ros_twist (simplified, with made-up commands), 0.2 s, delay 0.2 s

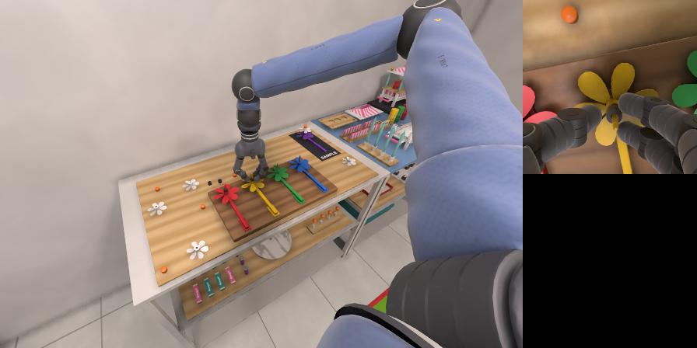R 716 -307 83, 0 0 -100, -21 -98 0, 15, tips 0 -19 177, 15 17 178, -15 18 178. Base. Head -28 41. Camera 131 -46 659, 66 -35 -66, -47 -89 0

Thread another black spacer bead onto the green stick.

twist: {linear: {x: 0.007, y: -0.001, z: 0.088}, angular: {x: 0.00, y: 0.00, z: 0.00}}
gripper: {position: 0.021}
thumb: {thumb_x: 0.000, thumb_y: -0.014, thumb_z: 0.000}
index: {index_x: 0.000, index_y: 0.014, index_z: 0.000}
middle: {middle_x: 0.000, middle_y: 0.015, middle_z: 0.000}
cmd_vel: {linear: {x: 0.000, y: 0.000}, angular: {z: 0.00}}
head: {pan: 0.00, tilt: 0.00}
